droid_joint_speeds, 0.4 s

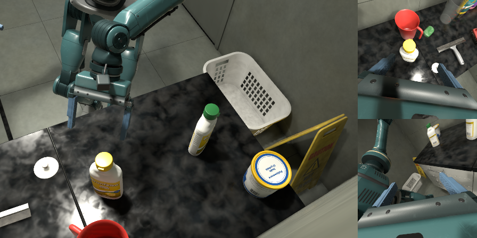R joints 43 37 -18 112 -61 85 -18, 377 -91 247, -20 93 -32, 93 8 -37, 110. L joints -49 142 46 78 -79 52 40, 654 308 248, 60 6 -80, 10 -100 0, 110. Torso joints 381. Camera 972 506 873, -55 -4 -84, -27 95 13

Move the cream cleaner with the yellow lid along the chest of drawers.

[0.00, 0.00, 0.00, 0.00, 0.00, 0.00, 0.00, 0.00, -0.05, -0.03, -0.01, -0.07, 0.02, -0.03, -0.09, 0.00, 0.000]
